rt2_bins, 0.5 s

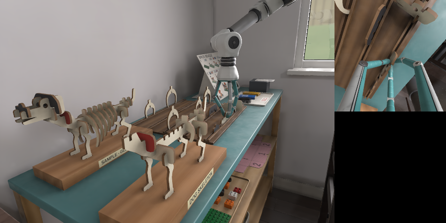R 273 -454 43, 0 0 -100, -88 48 0, 10, tips 0 -7 200, 11 8 200, -11 8 200. Base. Camera 471 459 342, 6 -95 -29, -100 -4 -5

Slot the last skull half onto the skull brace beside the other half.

0 126 126 145 127 129 126 250 128 137 123 126 120 124 134 121 125 128 128 128
